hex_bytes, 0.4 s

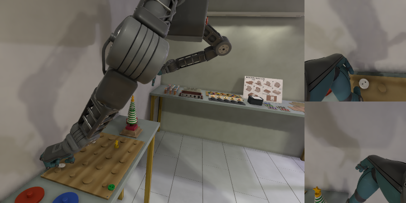R -29 214 1154, -44 79 -42, -86 -24 45, 96, tips 15 -12 123, 21 106 124, 4 106 125, -13 107 122. L -335 446 527, -14 94 32, 97 7 23, 23, tips 16 -20 107, 16 -73 108, 6 -43 74, -10 -40 66. Base. Camera 479, 2 30 95, 100 -7 0

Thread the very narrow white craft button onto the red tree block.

80080080080080080000080080080080080080080080080080080080085680284E8257AF7BBC2B800800800800800800800800800800800800800800800
